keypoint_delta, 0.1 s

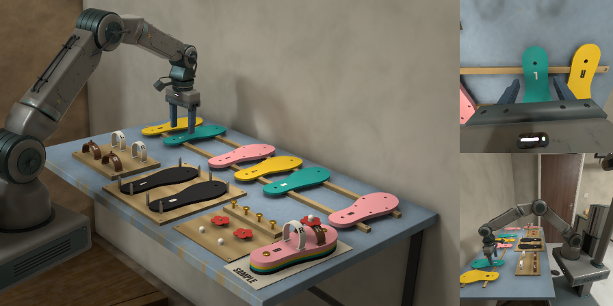R -130 666 1903, -1 100 0, -71 0 70, 71. Base. Camera 719, 1 37 93, 100 -3 0

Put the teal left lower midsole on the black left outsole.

R501517501 B500500500
